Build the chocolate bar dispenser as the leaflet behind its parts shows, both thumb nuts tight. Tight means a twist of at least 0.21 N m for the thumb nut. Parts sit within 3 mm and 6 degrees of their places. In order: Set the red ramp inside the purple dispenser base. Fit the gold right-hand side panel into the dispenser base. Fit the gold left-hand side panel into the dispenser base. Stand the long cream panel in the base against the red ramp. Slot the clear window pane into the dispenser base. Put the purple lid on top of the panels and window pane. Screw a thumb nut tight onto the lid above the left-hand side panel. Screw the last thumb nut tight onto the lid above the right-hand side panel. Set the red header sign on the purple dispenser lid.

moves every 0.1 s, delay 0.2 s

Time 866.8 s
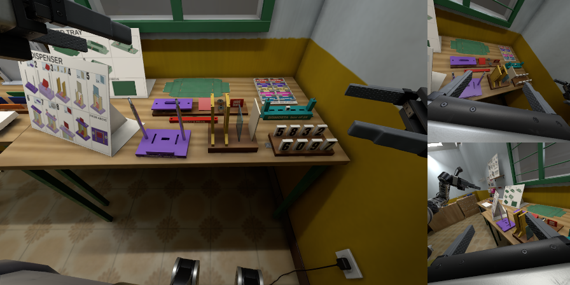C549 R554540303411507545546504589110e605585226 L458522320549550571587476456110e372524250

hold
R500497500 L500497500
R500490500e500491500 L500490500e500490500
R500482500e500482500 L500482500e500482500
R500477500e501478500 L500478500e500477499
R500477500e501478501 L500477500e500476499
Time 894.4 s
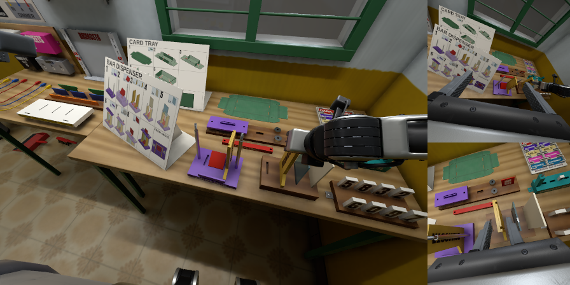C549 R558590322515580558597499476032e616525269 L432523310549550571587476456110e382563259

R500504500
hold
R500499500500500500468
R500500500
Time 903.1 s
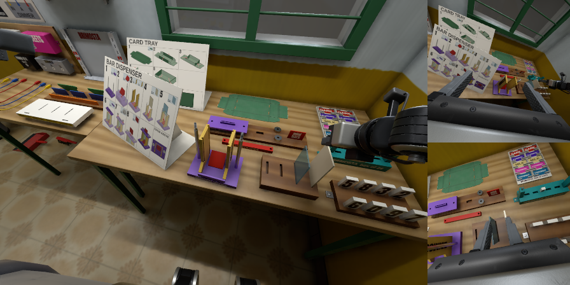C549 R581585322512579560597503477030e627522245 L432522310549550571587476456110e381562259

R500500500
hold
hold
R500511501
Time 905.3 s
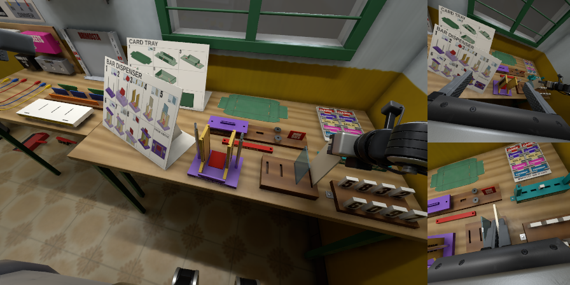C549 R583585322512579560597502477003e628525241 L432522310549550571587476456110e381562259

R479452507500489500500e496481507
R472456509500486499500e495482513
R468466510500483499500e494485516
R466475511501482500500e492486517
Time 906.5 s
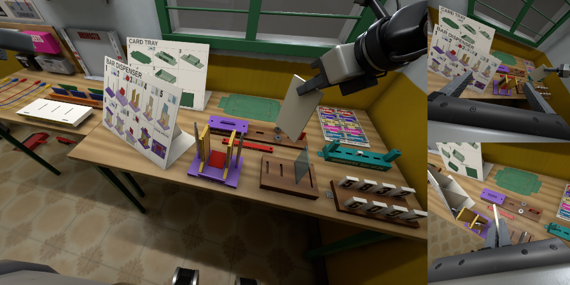C549 R545551333472579555589501545003e618509261 L432522310549550571587476456110e381562259

R466503509500481500500
R466503508500481500500
R467502508501482500500
R467502508501482500500
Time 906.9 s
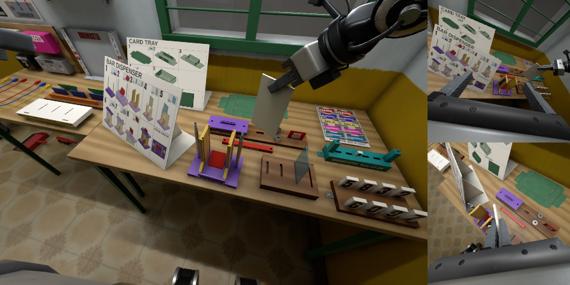C549 R532552336459579546575501566003e613509269 L432522310549550571587476456110e381562259

R467503508500482500500
R467504508500482500500
R468504508501482500500
R471505506501483500500
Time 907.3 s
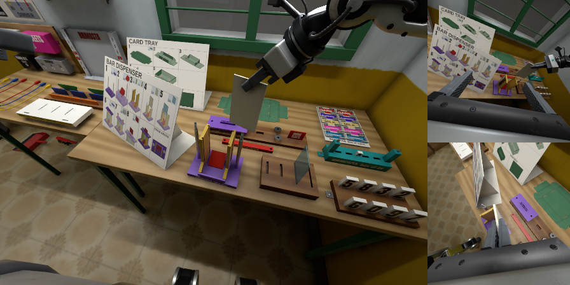C549 R515553340447579531551501586003e601513282 L432522310549550571587476457110e381562259

R478507505500488500500
R487509503500493500500
R494506501
R499502500500499500500
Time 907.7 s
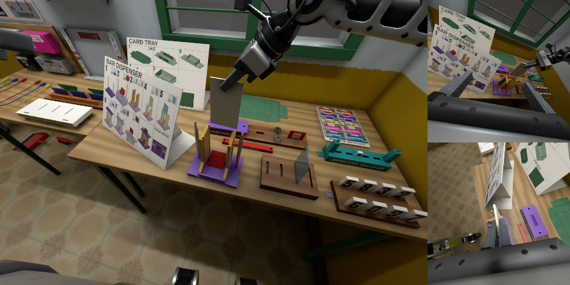C549 R504556343442579519532500595003e593517289 L432522310549550571587476457110e381562259

hold
hold
hold
R500500500
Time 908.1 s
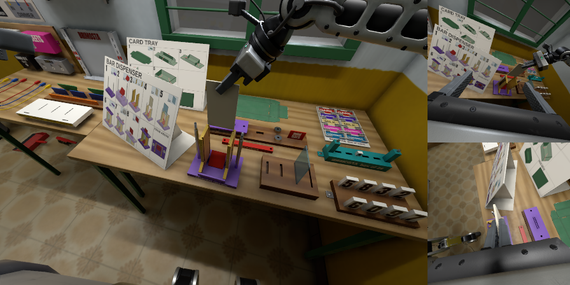C549 R503557343441579518530500595003e592518289 L432522310549550571587476456110e381562259

R500501500e500496499
R500503500
R500504499
R501506499500499500500
R501506500
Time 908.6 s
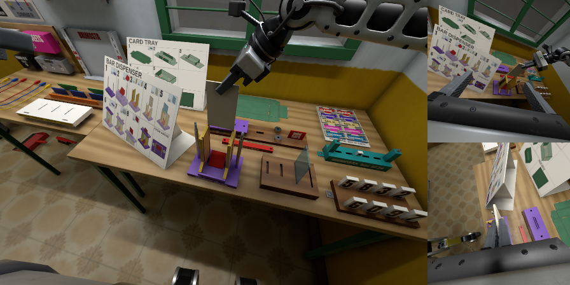C549 R503558343441579518530500595003e592517289 L432522310549550571587476456110e381562259

R500505500
R500505500
R500504500
R500502500
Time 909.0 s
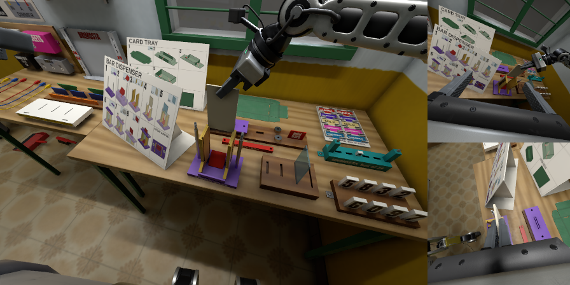C549 R503561343441579518529500596003e593518289 L432522310549550571587476456110e381562259

hold
hold
R500513500
R500528500
R500538500
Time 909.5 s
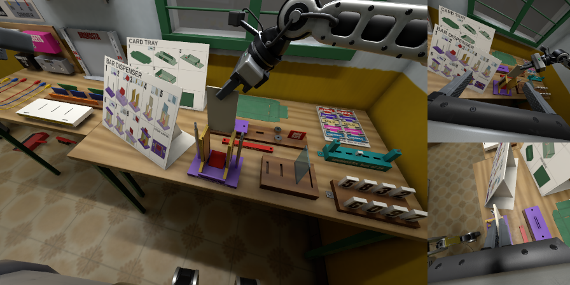C549 R503561343441579518529500596003e593519289 L432522310549550571587476456110e381562259

R500541500
R500543500
R500543500
R500538500
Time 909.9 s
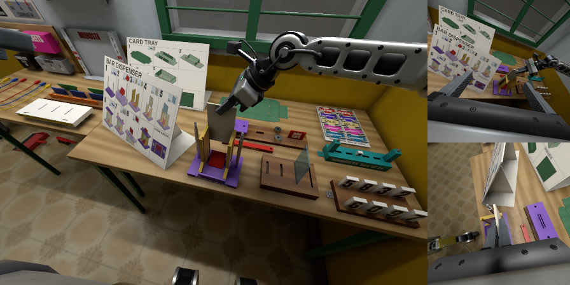C549 R503579343441579518529500596003e593528290 L432522310549550571587476456110e381562259

R500531500
R501521500
R501512500
R500505500
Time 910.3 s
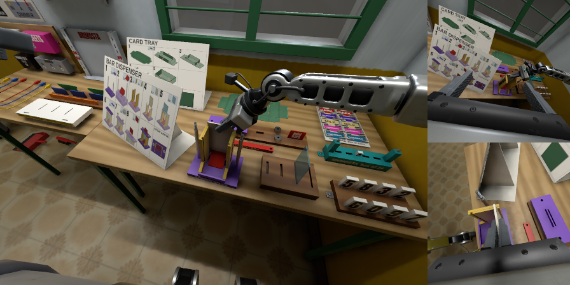C549 R503594343441579518529500596003e591536290 L432522310549550571587476456110e381562259

hold
hold
R500500500
hold
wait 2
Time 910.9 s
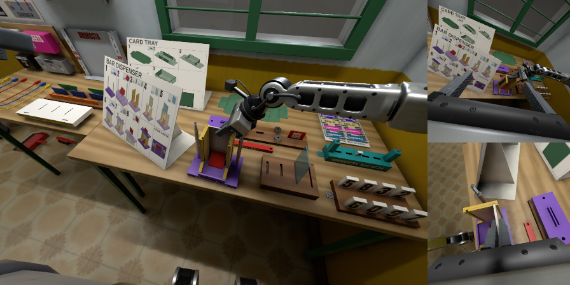C549 R503596343441579518529500596003e591536290 L432522310549550571587476456110e381562259

R500500500500500500511
hold
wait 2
R500487500
R501474500500501500500
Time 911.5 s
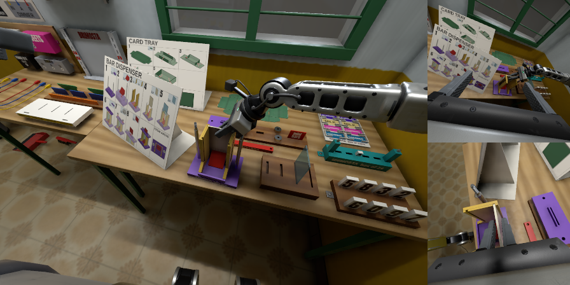C549 R503596343441579518529500596014e591536290 L432522310549550571587476456110e381562259

R505468499500504500500
R510470497500507500500
R517476496500511500500
R524485495500516500516
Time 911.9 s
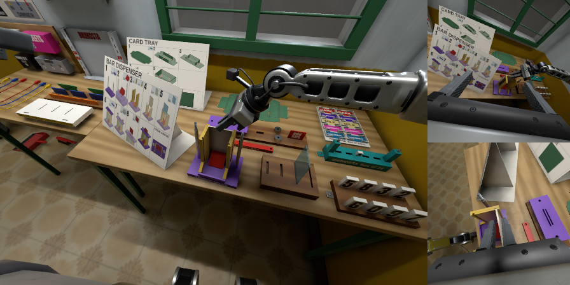C549 R505585343442579520533500594014e595529289 L432522310549550571587476456110e381562259

R527492494500518500500
R528496493500518500500
R528499493500518500500e518490483
R528500493499518500500e517491483
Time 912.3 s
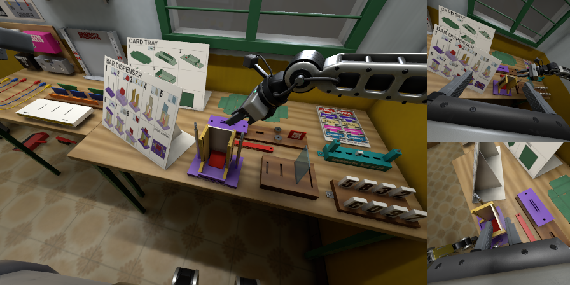C549 R515579340448579534554500584030e604523282 L432522310549550571587476456110e381562259

R528502493499518500500e515495484
R528503493500519500500
R528504493500519500500
R528504493500518500500
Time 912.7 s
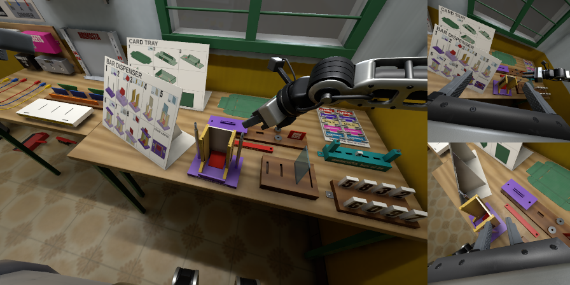C549 R528579337459579546575500566030e611521274 L432522310549550571587476456110e381562259

R529505493500518500500
R529505493499518500500
R529506492499518500500e509503487
R529507492500519500500e508501488
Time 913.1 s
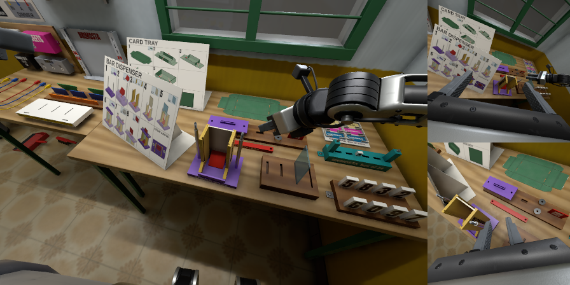C549 R539581334472578555589500546030e616523269 L432522310549550571587476456110e381562259

R529507492500519500500e508503488
R529507492500518500500
R529508491500518500500
R529510491500518499500
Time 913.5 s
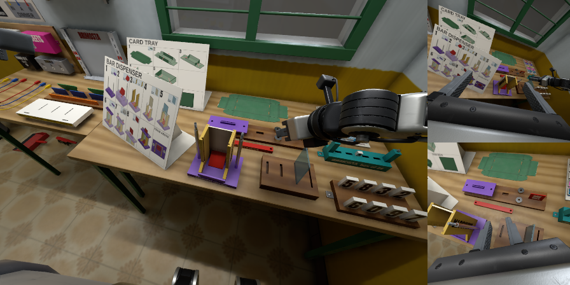C549 R553584331490579561599500515030e621525262 L432522310549550571587476456110e381562259

R528512491499518499500
R527514491499517500500
R522516493500514500500
R515516495500509500500
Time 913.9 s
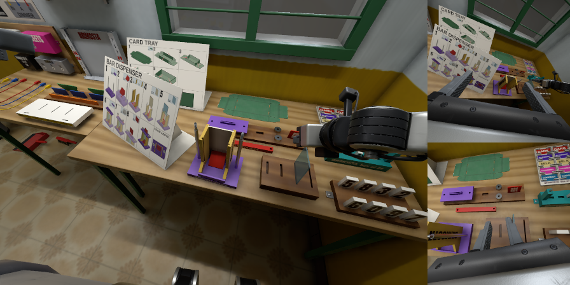C549 R564588327505579561600500491030e622528259 L432522310549550571587476456110e381562259

R507511498500505500500
hold
R500500500
hold
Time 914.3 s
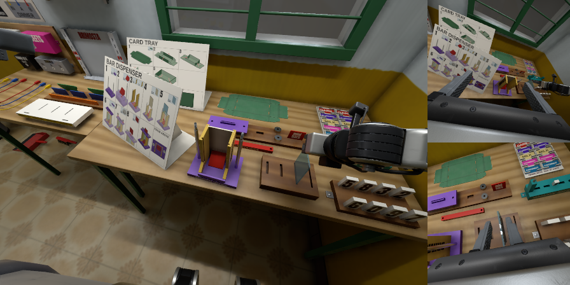C549 R571594325514579560597500476030e623531257 L432522310549550571587476456110e381562259

hold
R499511500
R499523500e498505506
R500527500
R500523501500499500500
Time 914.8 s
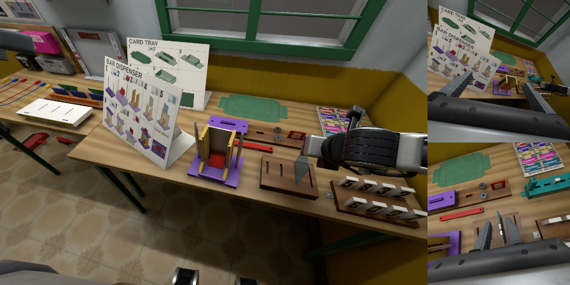C549 R571598325515579560597500476030e623532257 L432522310549550571587476456110e381562259

R500514500
hold
hold
R500500500500500500470
